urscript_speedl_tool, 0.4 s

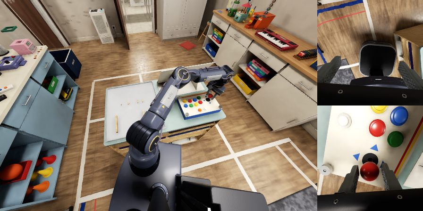R 402 651 519, 0 100 0, -62 0 79, 43. L -467 379 -148, 0 100 0, 12 0 99, 110. Base. Head -83 57. Camera 755, 0 83 55, 100 0 0

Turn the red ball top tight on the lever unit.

speedl(in_tool([0.000, -0.001, -0.004, 0.00, 0.00, -1.78]), a=5) # right
rq_move(156) # right
speedl(in_tool([0.000, 0.000, 0.000, 0.00, 0.00, 0.00]), a=5) # left
rq_move(0) # left
set_base([0.000, 0.000, 0.000])
set_head([0.00, 0.00])
